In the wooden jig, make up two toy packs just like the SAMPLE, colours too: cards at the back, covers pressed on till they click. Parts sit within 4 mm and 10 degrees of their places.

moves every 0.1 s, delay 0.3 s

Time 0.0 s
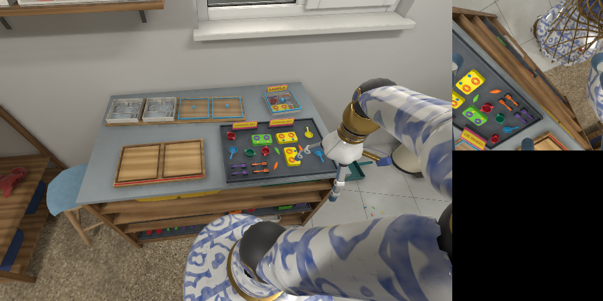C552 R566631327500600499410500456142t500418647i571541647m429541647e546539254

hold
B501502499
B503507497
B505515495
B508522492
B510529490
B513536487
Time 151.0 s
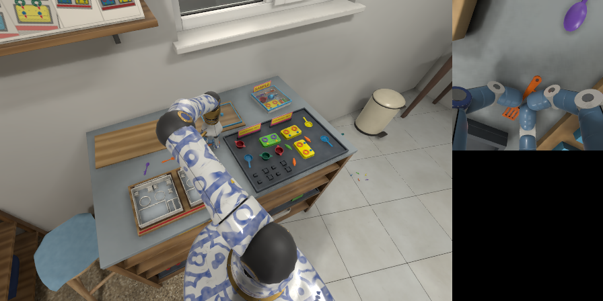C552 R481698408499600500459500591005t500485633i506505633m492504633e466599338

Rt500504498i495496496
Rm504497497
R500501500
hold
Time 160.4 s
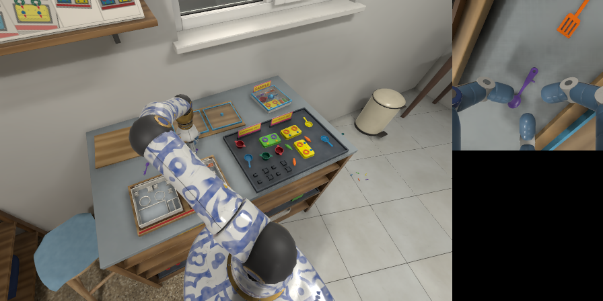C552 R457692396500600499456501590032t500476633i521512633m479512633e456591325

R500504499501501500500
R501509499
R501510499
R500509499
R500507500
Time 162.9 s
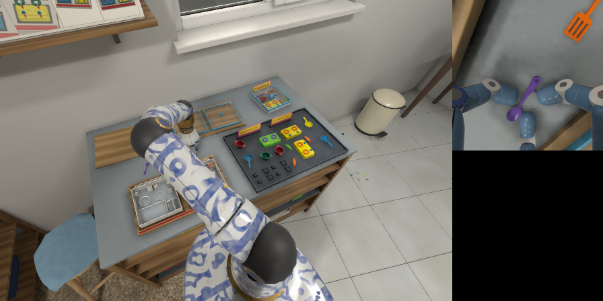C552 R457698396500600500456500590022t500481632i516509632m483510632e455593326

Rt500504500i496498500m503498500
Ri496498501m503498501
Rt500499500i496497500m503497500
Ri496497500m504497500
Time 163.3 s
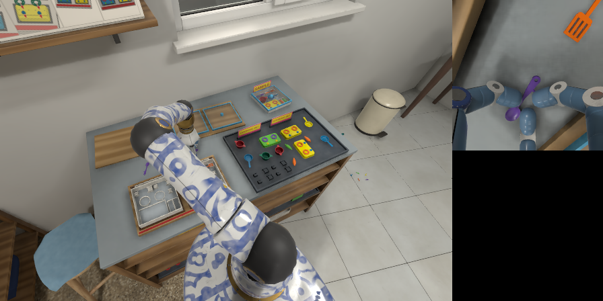C552 R457698396500600500456500590013t500485632i512507632m488508632e455594326

Rt500499500i496497500m504497500
Ri496497500m504498500
Rm504498500
Rt500502499i498498498m502499498
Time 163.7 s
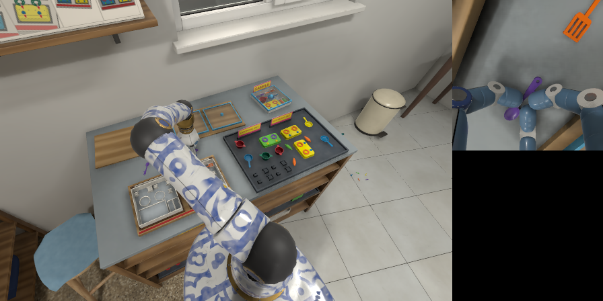C552 R457698396500600500456500590007t500485632i507505633m491505632e456593326

Rt500504498i495497496m504498496
R500501500
Rt500504498m504497497
hold
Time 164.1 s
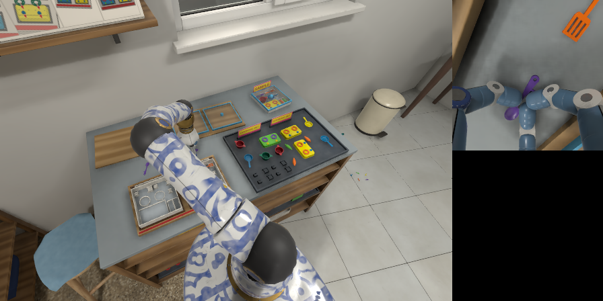C552 R457697396500600500456500590005t500485633i506504633m493504633e456593326

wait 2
R501499500
R501497500
R500494500
R500492500
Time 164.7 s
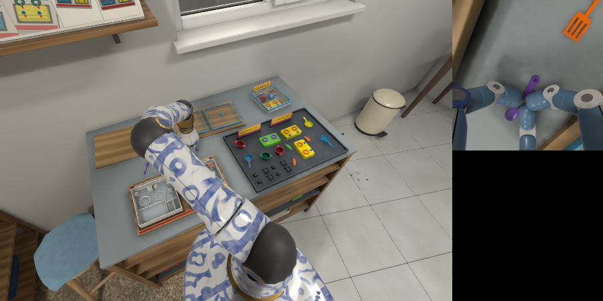C552 R457698396500600500456500590004t500485632i506504633m493504632e456594326

R500492500
R500492500
hold
hold
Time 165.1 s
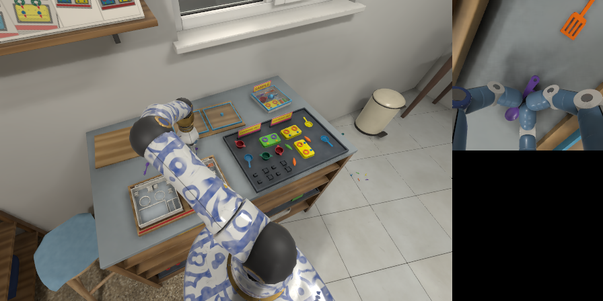C552 R457695396500600500456500590004t500485632i506504633m493504632e456592326

hold
R500489500
R501477498501500501500
R501468488504501503500
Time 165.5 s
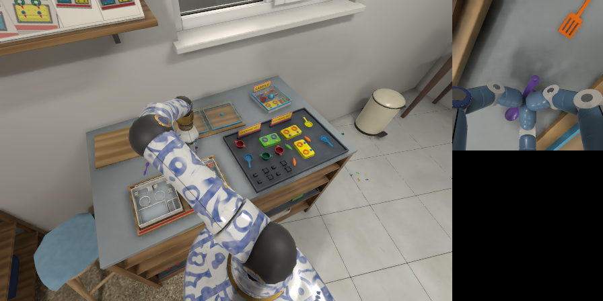C552 R457693396500600500456500590004t500485632i506504633m493504632e456591325

R501466477509501507500e501454467
R501476460514501511500e508443458
R502488448516501514500e521439460
R503496450515501512500
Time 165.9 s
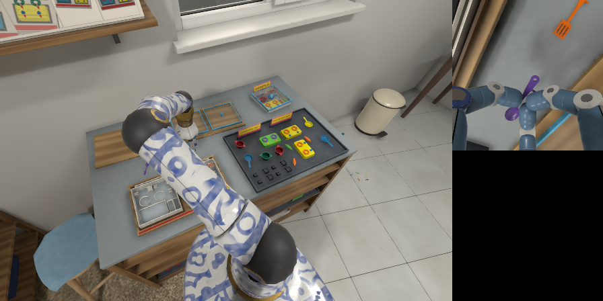C552 R457683393496600505457494590004t500485632i506504633m493504632e456583321

R504500459512501509500
R504503465509501507500
R503507469507500505500
R502509478505500504500e489504489
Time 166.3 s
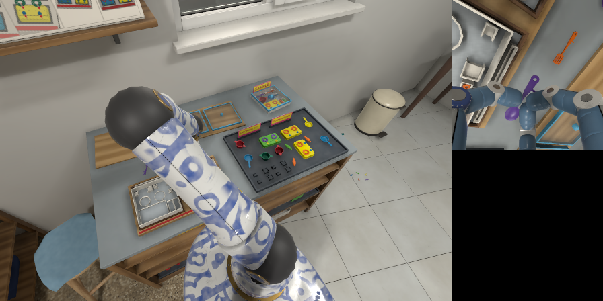C552 R457679374478594527462466586004t500485633i506504633m493504632e464559306

R501505490
hold
R500500500500500500500
hold
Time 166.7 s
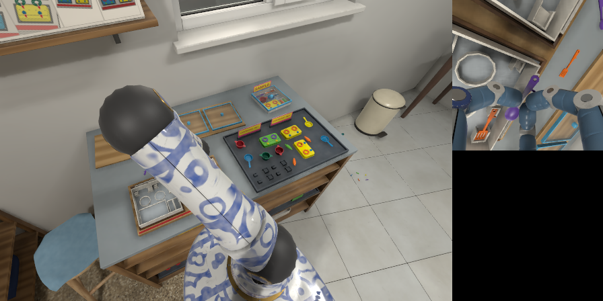C552 R459681362472589536465456583004t500485633i506504633m493504632e466555301

hold
R500505501
R501510501
R500512500501499500500
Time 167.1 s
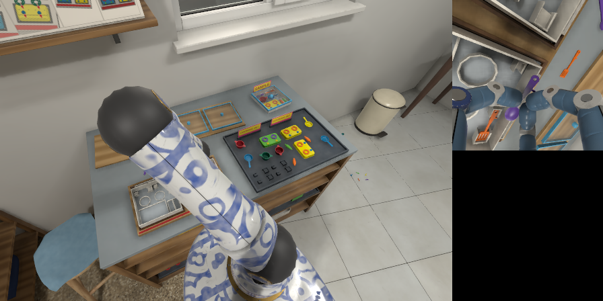C552 R458681362472589536465456583004t500485633i506504633m493504632e466555300

R500511500
R500509500500500500500
R500506500
R501504500
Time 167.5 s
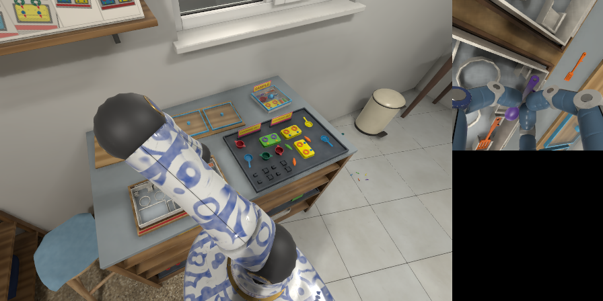C552 R458685362472589536465455582004t500485633i506504633m493504632e462558301

R501503500
R501502501
R502501501t500503498i497498497m503498498
Rt500501499i499499499m501499499
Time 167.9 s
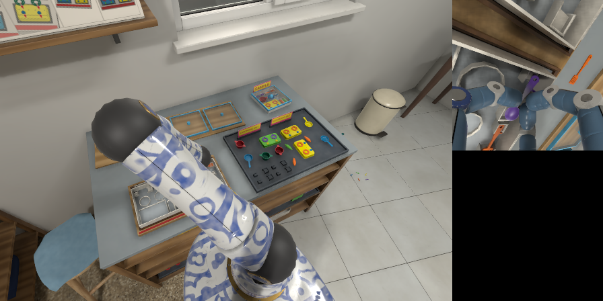C552 R459688362472589536465455582004t500485633i506504633m493504632e460562302

Rt500499500i501500500m499500500
Rt500498500i501501500m498501500
Rt500497500i501501500m497501500
Rt500497500i502502499m497502500
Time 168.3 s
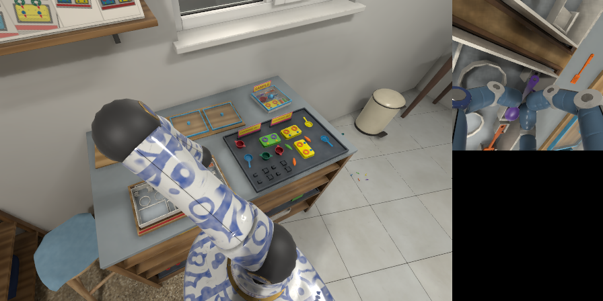C552 R459688362472589536465455582004t500485633i506504633m494504632e459562303

Rt500495501i505503500m493504501
Rt500495501i507504500m492505501
Rt500495501m492504501
Rm494504502
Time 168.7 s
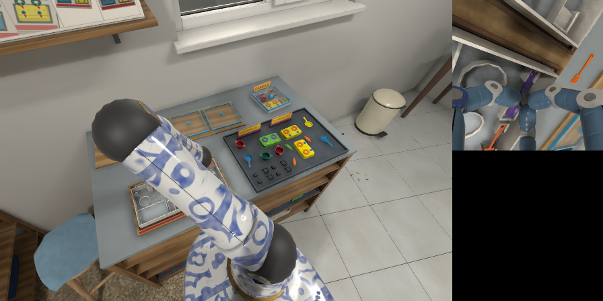C552 R459688362472589536465455582009t500483632i508505632m491505631e459562303

Rm495503502
Rt500501501i499499499m498501501
Rt500504500i496497498m502499500
R500500500t500504499i495497497m504498499
Rt500503499
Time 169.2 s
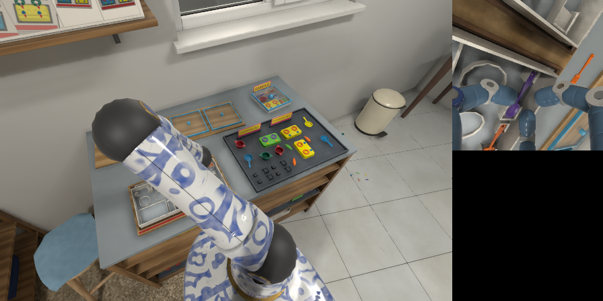C552 R459688362472589536465455582020t500479631i514509633m485508631e459562303

R500498499t500502499m503499499
R501497498t500500502i504503503m498502503
R501495498i505503503m497502503
R501493497
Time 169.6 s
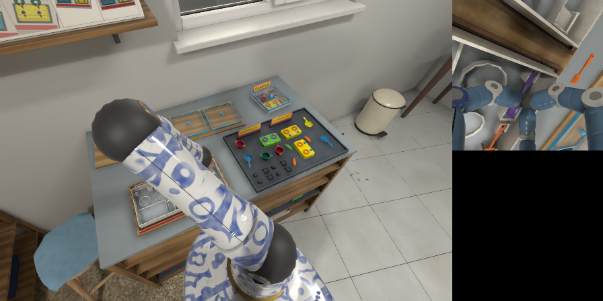C552 R459688362472589536465455582012t500484631i510506630m488507630e460562303

R502490497
R502489498m499500500
R501488498
R500487499
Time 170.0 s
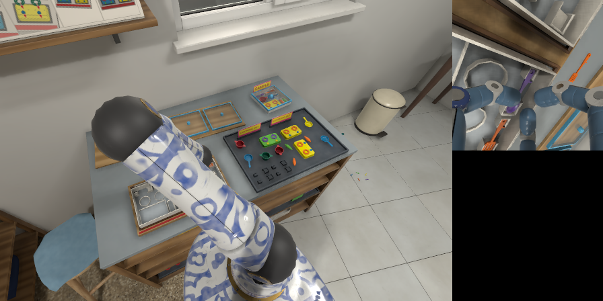C552 R460685361472589536465455582017t500483633i514508632m486508633e461560301

R501491499
R501497500
hold
hold
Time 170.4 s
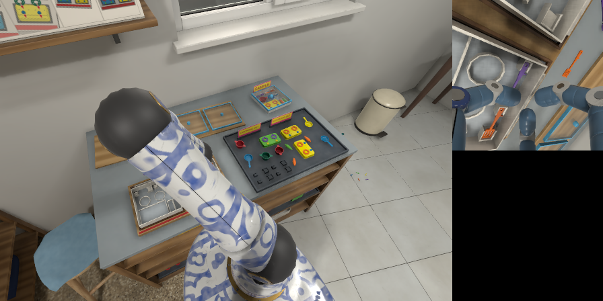C552 R460681360472589536465455582018t500483633i514509633m485508633e465555299

R490498508497500498500t500497500i502501500m498501500
R480497516494500496500t500492500i507503500m494504500
R476496521492500494500i506503500e514497518
R476497522492500494500e494509509
R477499522492500493500e473521499
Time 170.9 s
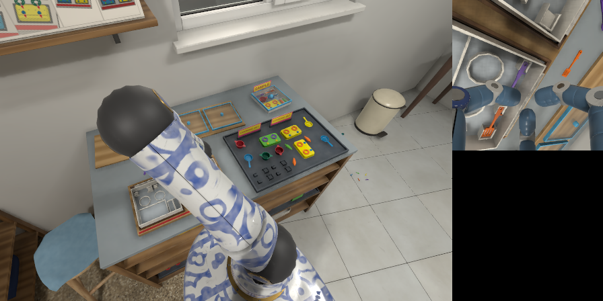C552 R459680362473590534464457583019t500483633i515509633m485508633e467553300

R473501524489500491500e459536498
R465502532486500489500e456552508
R464509533485500488500
R471520527487500489500
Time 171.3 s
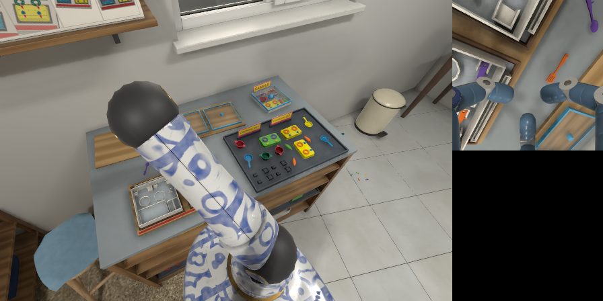C552 R448679371481595524461470587032t500475633i521512633m480512633e465557304

R482527518491500493500
R491529508
R497522502
R499510500500501501500
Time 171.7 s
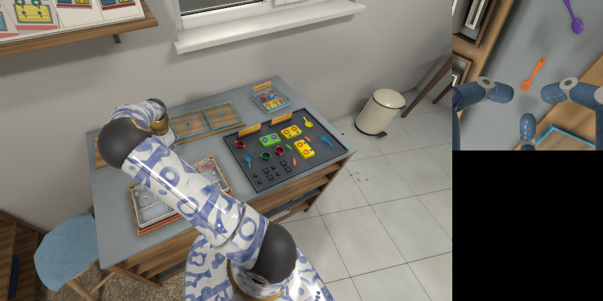C552 R435683383498600504458496591032t500475633i521512633m479512633e451581311

hold
hold
hold
R501504499
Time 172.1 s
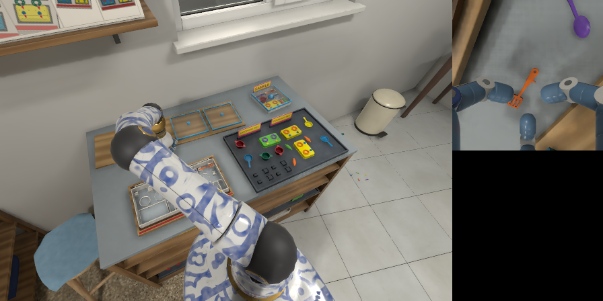C552 R432693385501600500458500591032t500475633i521512633m479512633e450590317

R501509499501500501500
R500510500
R500508500
R500507500
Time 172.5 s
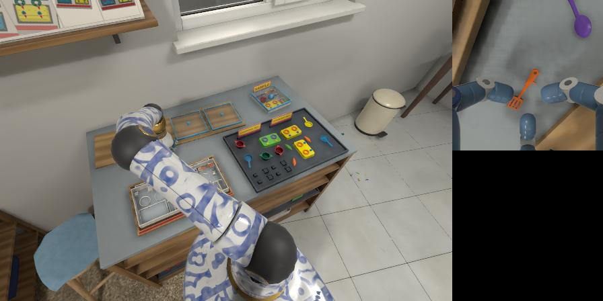C552 R432694385500600500459500591032t500475633i521512633m479512633e450590317

R500505500
hold
hold
hold
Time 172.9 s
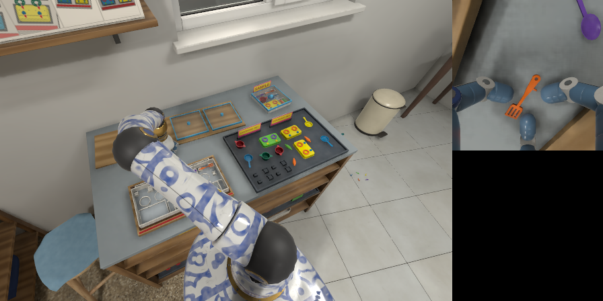C552 R432697385500600501459499591032t500475633i521512633m479512633e449592317

R500500500
R500501500
hold
R500501500
hold
Rm499500500
Rt500501500
R500501500
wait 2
Rt500505500i496498500m504498500
R500501500
Ri496498500m504498500
Rt500503500i496498500m504498500
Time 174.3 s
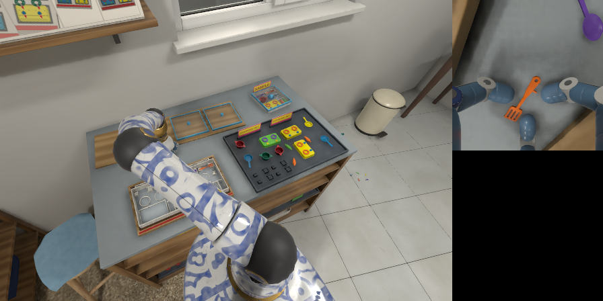C552 R432698385500600501459499591032t500476632i521512633m479512632e449593318

Ri496498500m504498500
Rt500503500i496498500m503498500
R500501500t500503500i496498500m503498500
Rt500503500i496498500m503498500
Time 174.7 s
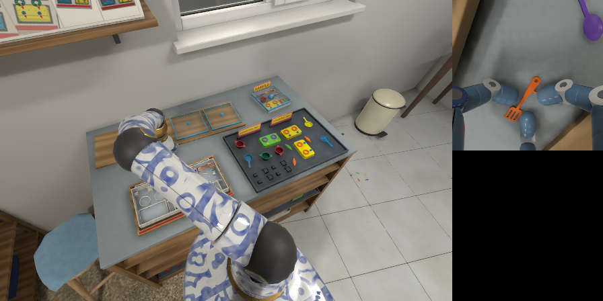C552 R432698385500600501459499591023t500481632i517510632m483510632e449593318

Rt500504501i496498501m503498501
Ri496498501m503498501
Rt500499500i496497500m504498500
Ri495496500m504497500
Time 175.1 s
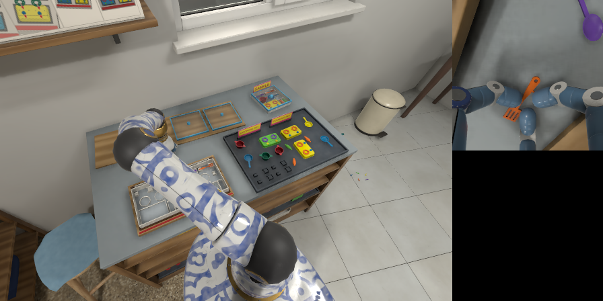C552 R432698385500600501459499591012t500485632i511507632m488508632e449593318

Rm504497500
R501501500i496497500m504497500
Ri499499499m501500499
Rt500503499i496498497m503499497
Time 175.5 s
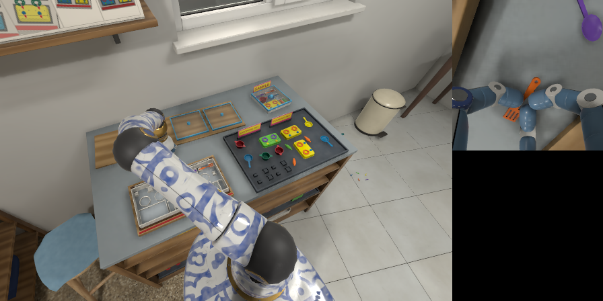C552 R432698385499600501459499591006t500486632i507505633m492505632e449593318

Rt500504498i495497496m504498496
hold
Rm504497497
hold
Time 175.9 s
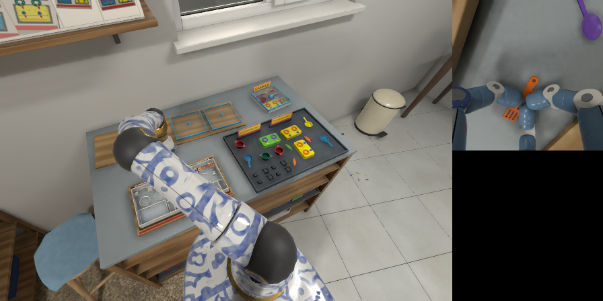C552 R432698385499600501459499591005t500485632i506504633m493504633e449593318

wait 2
R501498500
R501496500
R500494500
R500492500
R500491500
R500492500
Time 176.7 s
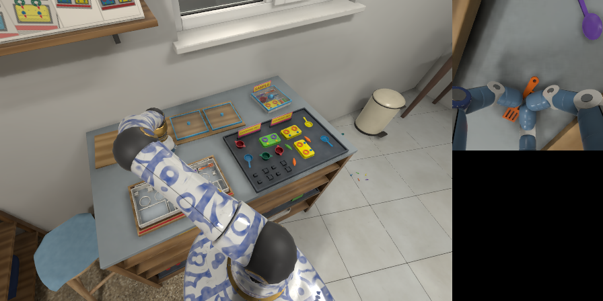C552 R433697385500600501459499591004t500485632i506504633m493504632e449592317

hold
hold
hold
R500488500
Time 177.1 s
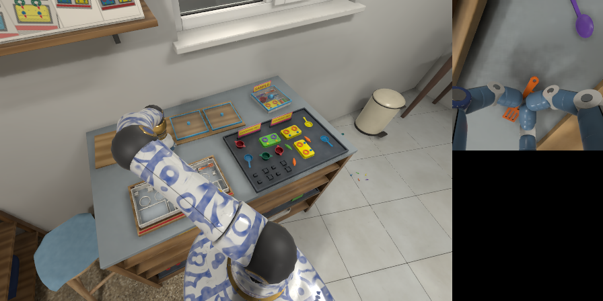C552 R432694385499600501459499591004t500485632i506504633m493504632e450590317

R500476498
R500467490504500503500
R500464478509500507500e505454465
R500473460513499511500e511444453
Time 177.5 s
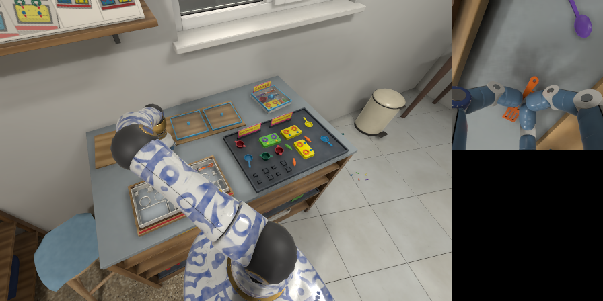C552 R432692385500600501459499591004t500485632i506504633m493504632e450589316

R500486446515499513500e521442454
R501496446515500512500
R501500452513500510500
R502503463509500506500e523477493
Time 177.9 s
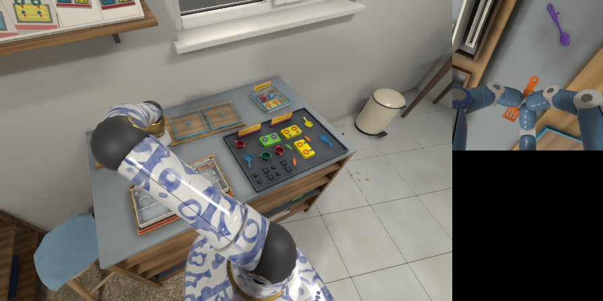C552 R432679379492599510459487590004t500485633i506504633m493504632e453570303

R504507473505500503500e496497480
R501509481504500503500e482507474
R500504492503500502500e488506484
Re496502495
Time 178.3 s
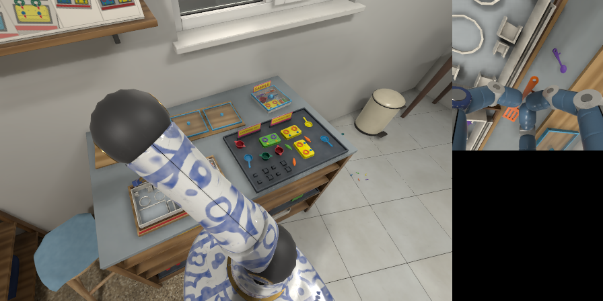C552 R432678356475592531463461584004t500485633i505504633m493504632e465553295

hold
hold
R502509498
R503517497501500500500
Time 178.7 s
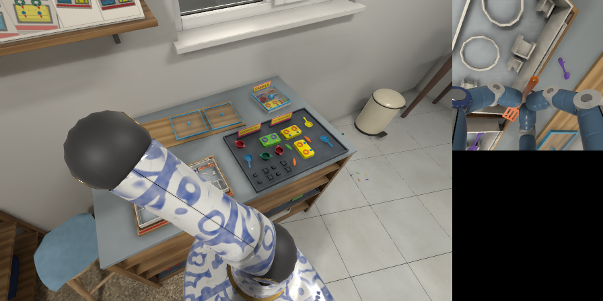C552 R433680351472590534464457583004t500485633i505504633m493504632e461555288

R502516498
R501511500
R501507500
R500505500
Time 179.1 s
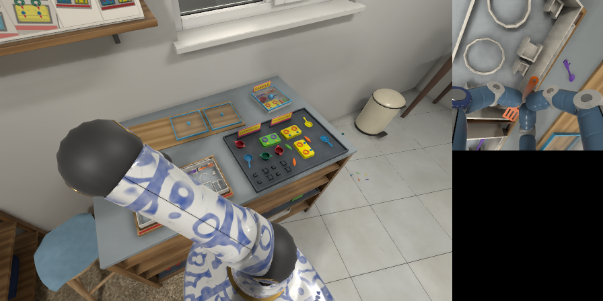C552 R433684350472590535464457583004t500485633i505504633m493504632e457558286

R500503500
R500501500
hold
hold
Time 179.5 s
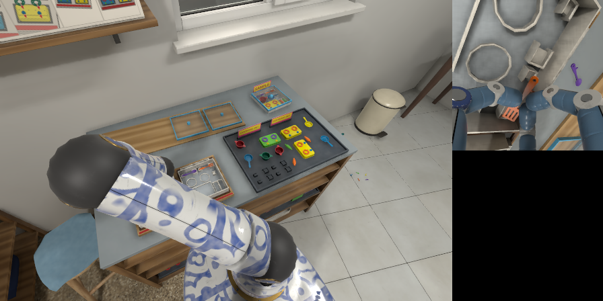C552 R434687350472590535464457582004t500485633i505504633m493504632e453562285

hold
R500501500500500501500
R501502500
R501503500
R502502501
